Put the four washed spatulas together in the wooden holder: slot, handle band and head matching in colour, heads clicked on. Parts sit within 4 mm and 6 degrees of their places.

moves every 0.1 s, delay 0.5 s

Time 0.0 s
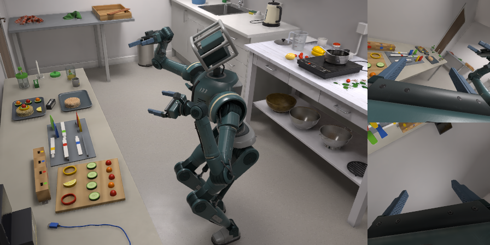C531 R438635670427507432564470429110e463689753 L470671578415507552547468582110e542734529

hold
R500498500 L500499500
R500495500e500495500 L500495500e500495500
R500489500e500489501 L500489500e500489500
R500483500e501483501 L500483500e500483500
R500479500e499479499 L500478500e499478499
R500475500e498476497 L500474500e498474498
R500473500e498475497 L500474500e498473498
R500476500e499476499 L500477500e500476499
R500479500e500479500 L500479500e500479500
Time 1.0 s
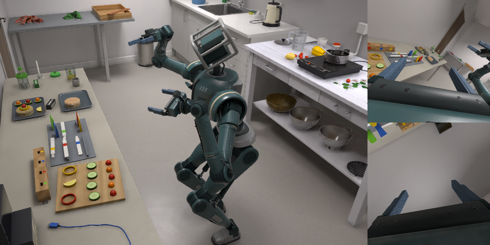C531 R438630669427507432564470429110e463685753 L470666578415507552547468582110e542730528

R500481500e501480501 L500480500e501480501
R500480500e501479501 L500479500e500480501
R500478500e500478500 L500478500e500479500
R500478500e500478499 L500478500e500478499
R500479500e500479500 L500479500e500479500
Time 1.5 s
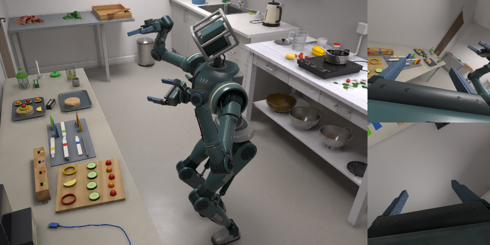C531 R438617669427507432564470429110e463672752 L470654578415507552547468582110e541717527

R500479500e500479500 L500479500e500480501
R500478500e500478501 L500479500e501479501
R500477500e500478500 L500478500e500477500
R500478500e500478500 L500478500e500478500
R500479500e500478500 L500478500e500478500
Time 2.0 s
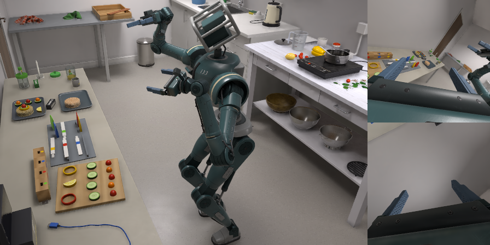C531 R438606669427507432564470429110e463661752 L470642578415507552547468582110e541706527

R500480500e501479501 L500479500e501479501
R500477500e500478500 L500477500e500478500
R500477500e500478500 L500478500e500478500
R500481500e501480501 L500481500e501481501
R500487500e503484504 L500486500e503486504
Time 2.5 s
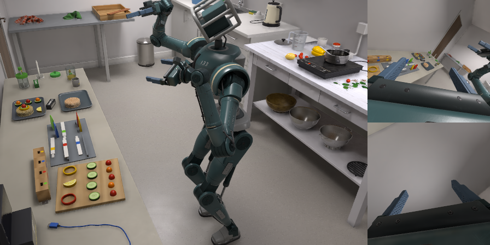C531 R438595669427507432564470429110e463649752 L470631578415507552547468582110e541694528

R500492500e503490504 L500492500
Re501496501
R500500500
hold
hold
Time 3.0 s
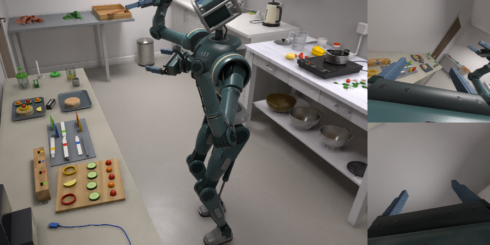C531 R438585669427507432564470429110e463639753 L470620578415507552547468582110e542684528

hold
B502501501
B508504506
B518509515
B529514523
B539519531
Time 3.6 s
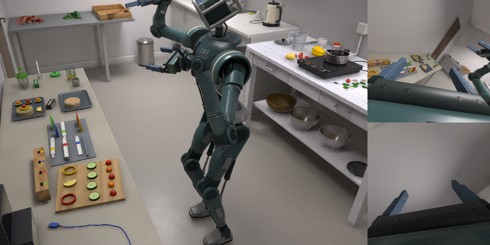C531 R439584670427507432564470429110e463638753 L470620578415507552547468582110e542684529

B547524538
B554528543
B558530546
B560531548
B560531549
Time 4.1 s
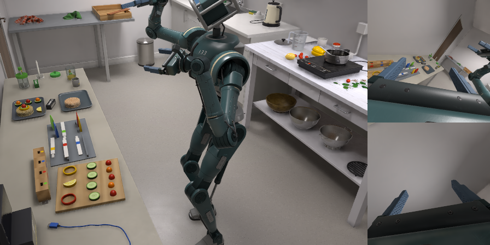C531 R431584658431507428567470432110e448638739 L467620568412507548543468584110e540683520

B558531548
B553528544
B548525539
B541521533
B532516526
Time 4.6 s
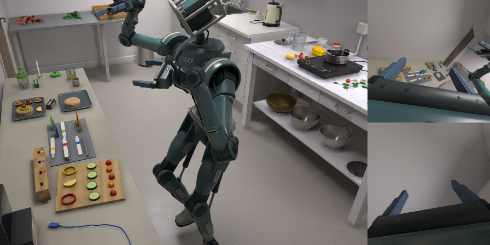C531 R408584614443507418577470444110e412638696 L458620531406507533529468590110e539683495

B522511518
B510505508
hold
hold
hold
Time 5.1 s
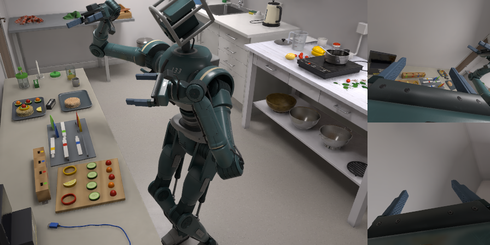C531 R395584573456507411585470456110e388638657 L457620498402507519516468593110e542683476

hold
hold
hold
hold
hold
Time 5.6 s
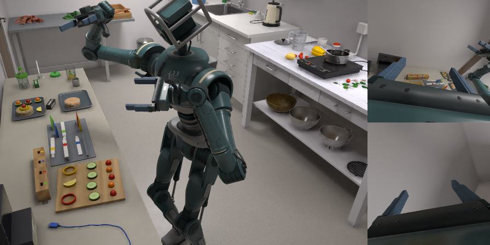C531 R394584567458507410586470458110e386638653 L457620494402507517514468594110e542683474

R503501498500498499500
R506502496500495499500
R510503493499492498500e501503502
R514504491499489497500e501504503
R519504490499486495500e500505501
R523503489498484494500e499507499
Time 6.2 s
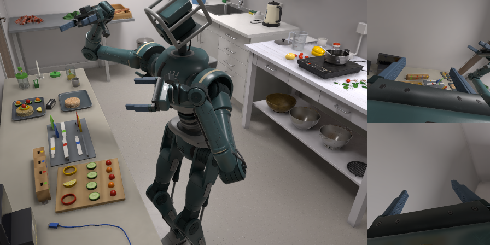C531 R394584566458507410586470458110e386638653 L457620493402507517513468594110e542683474

R526502489496481492500e500508501
R529499492494479491500e501510501
R530495495493478488500e500512501
R531491499491477485500e501511500
R528485503489476483500e501514503
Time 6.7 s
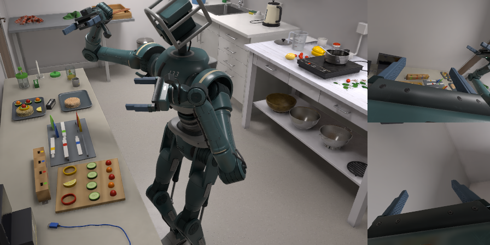C531 R401585562476507403590465475110e386640653 L457620493402507517513468594110e542683474

R523480508487477480500e502514504
R516474512485478476500e502515503
R506468517483480473500e503514504
R492464520482482469500e503516504
R477464522482485465500e504515504
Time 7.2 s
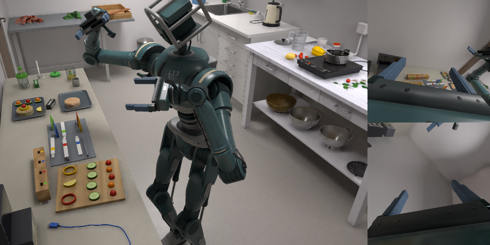C531 R417583559516495401582446516110e387646654 L457620493402507517513468594110e542683474

R460468522482488461500e505516505
R444475521483492458500e505517504
R429485518485496456500e505517504
R417500515488499453500e506516505
R409517511492502451500e507513508
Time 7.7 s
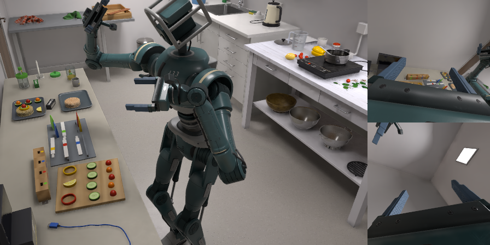C531 R420568567537454420537428559110e388654656 L457620493402507517513468594110e542683474

R407537506497505450500e508512509
R411556503500507450500e508512508
R420574500504507450500e508512507
R432589500508507451500e508512508
R447599500512506452500e508510508
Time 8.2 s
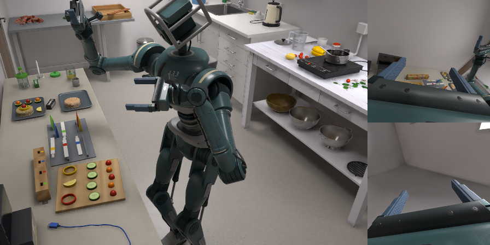C531 R385560577491421439476443578110e391662659 L457620493402507517513468594110e542683474

R463607501516505453500e508509508
R482607504518503455500e508509508
R495607509517502455500e508508508
R501605519509505451500
R505600529501511447500
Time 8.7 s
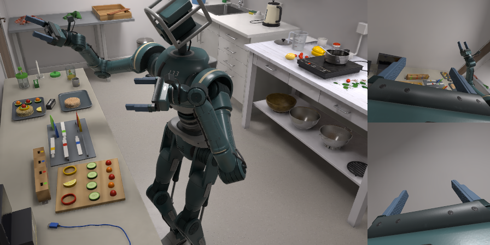C531 R343596578428464441447475581110e396668664 L457620493402507517513468594110e542683474

R512592534499516447500
R518576534499517452500e509505509
R521562533499519457500e509503510
R522550530499519463500e508502509
R522540527500518468500e507502507
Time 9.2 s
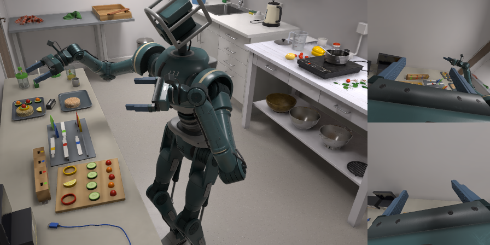C531 R336651583428544446443506582110e401673669 L457620493402507517513468594110e542683474

R521532524501516473500e506501506
R518523520501514478500e505501505
R515517515501510483500e504500504
R512512511502508487500
R508508508502505491500
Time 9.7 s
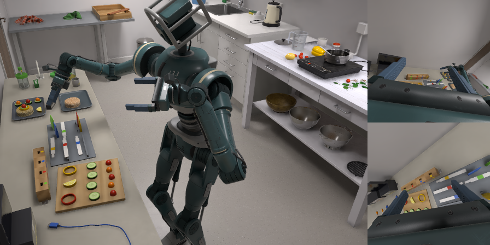C531 R346686600467586461491538592110e406675673 L457620493402507517513468594110e542683474

R504504504
hold
R500500500500500500500
hold
hold
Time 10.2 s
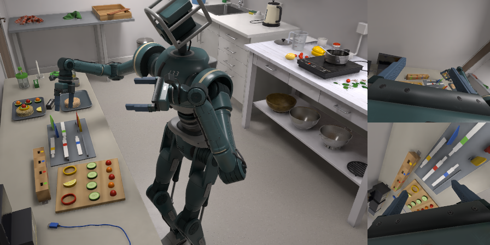C531 R354697608490594467523534591110e408676675 L457620493402507517513468594110e542683474

R499502499498503499460
R498506497497507498460
R497513496495512496460
R495518495494515494460
R494524495493516493460
R495528494493516492460
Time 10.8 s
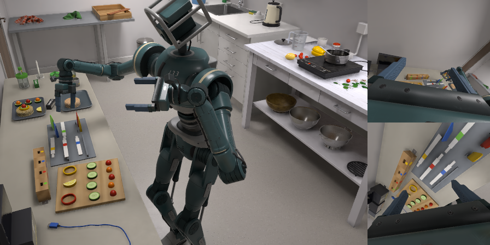C531 R354698609492594467526534590105e408676675 L457620493402507517513468594110e542683474

R495532494493516491462
R494535493494516491500
R495538493494515489500
R496537494494514488500
R496533495495513487500
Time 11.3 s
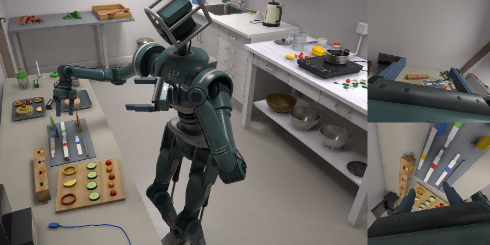C531 R352708606493591458552539576060e412684673 L457620493402507517513468594110e542683474

R497530495496512486500
R498525495496510484500
R499522496497509483500
R499518496498509483500
R500516497498508484500
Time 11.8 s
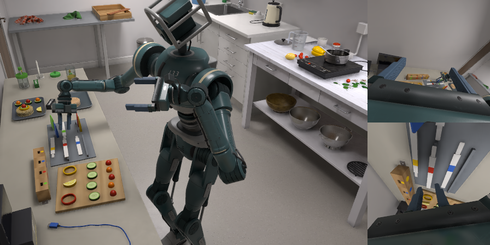C531 R349727603499586449577533555031e415693666 L457620493402507517513468594110e542683474

R500511498498505486500
R500507499499503490500
R499503499500502495500
hold
hold
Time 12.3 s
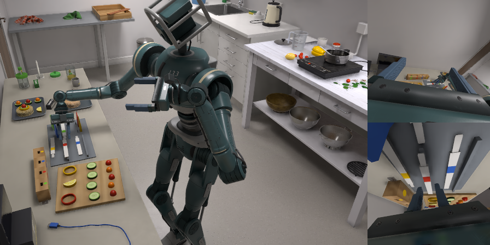C531 R348738601516581443592510539031e411695657 L457620493402507516513468594110e542683474

hold
R499503499499500500500
R498506497
R499510494499501501500
R501512493499501501500
R502511494
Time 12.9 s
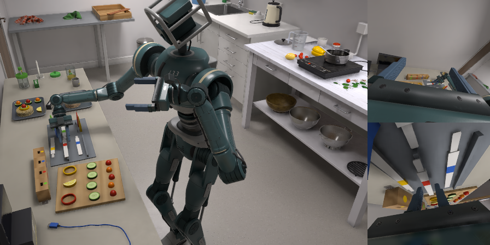C531 R348740600522578442593501536031e409694654 L457620493402507517513468594110e542683474

R501508496
R501504498
hold
hold
R500500500500500500469
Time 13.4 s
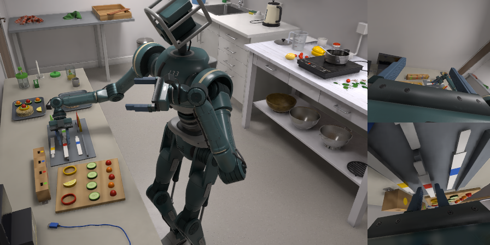C531 R348744598521577440594502535031e409696651 L457620493402507517513468594110e542683474

hold
hold
hold
hold
hold
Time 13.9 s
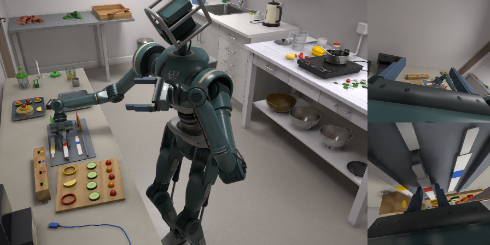C531 R348746597521577440594502535031e409696651 L457620493402507517513468594110e542683474

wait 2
R500494500
R500487500
R499479499500500502500
R499474497501499505500
R498477492501498511500
R497484488502498516500
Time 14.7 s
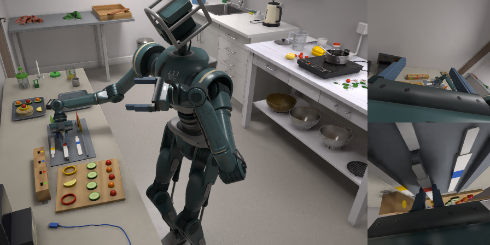C531 R348746597521577440594502535017e409696651 L457620493402507517513468594110e542683474

R497489485502498518500
R497489485502497519500
R497489485502497519500
R497488484502497520500
R497488483503495519500
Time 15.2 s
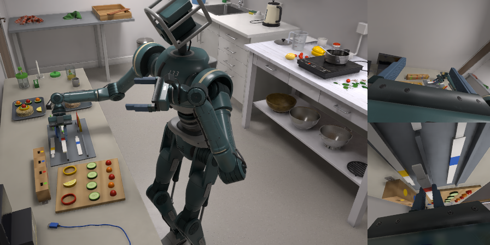C531 R348735595513580442592512537017e411696655 L457620493402507517513468594110e542683474

R498488482504494518500
R498487481505492517500
R498487481507491517500
R498487480508490516500
R499487480508490514500
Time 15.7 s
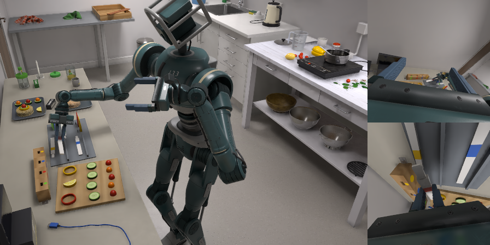C531 R346729587486583446581541542017e415698658 L457620493402507517513468594110e542683474

R500488480508489513500
R500488480509488513500
R499488480510488512500
R499488480511488511500
R500489479511488511500
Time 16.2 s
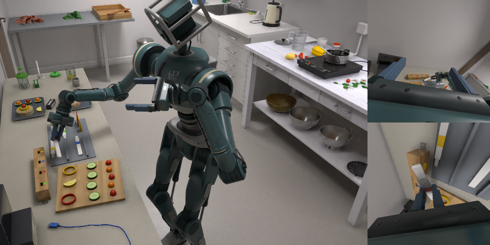C531 R345722577469582452558556559017e412697655 L457620493402507517513468594110e542683474

R500489479511488511500
R500490479511487510500
R500491480511487509500
R500491479512487509500
R500492479512487509500
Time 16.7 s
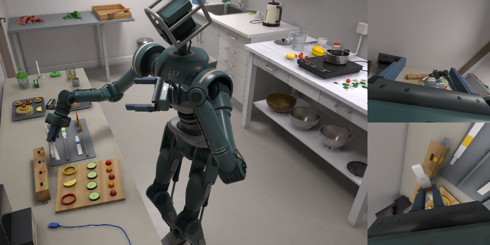C531 R345716566460583460530553579017e406694647 L457620493402507516513468594110e542683474

R501493477512487509500
R500494477511487509500
R501494477512486508500
R501496478512486507500
R501497477512486507500
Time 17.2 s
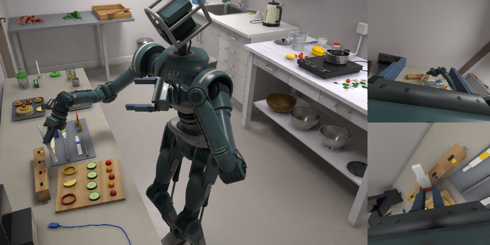C531 R345711555454582467502538593017e400690637 L457620493402507516513468594110e542683474

R500498477511487506500
R500499482509490505500
R501500488506493503500
R501500495503497502500
hold
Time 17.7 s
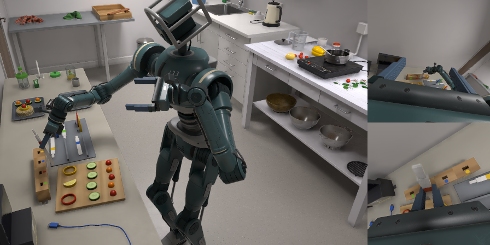C531 R345708543449582474474515596017e396686625 L457620493402507516513468594110e542683474

R500500500500500500500
hold
R499500500500500500500
R498501499499500503500
R496501498498500507500
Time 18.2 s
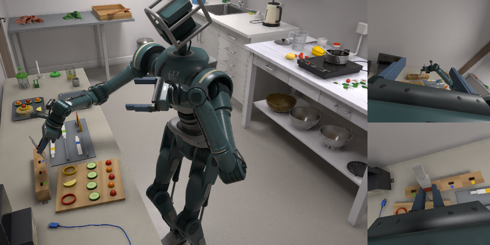C531 R345708536446581477461501592017e395684619 L457620493402507517513468594110e542683474

R493501497495500511500
R490501497494500514500
R492503497494499514500
R494503497495499511500e502505509
R497506498497500506500
R498509499499500503500
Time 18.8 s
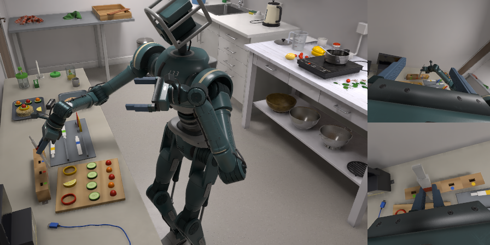C531 R344708536441577475461500592017e396685620 L457620493402507517513468594110e542683474

R500511500
R500512501
R500516500
R501520499
R501522500
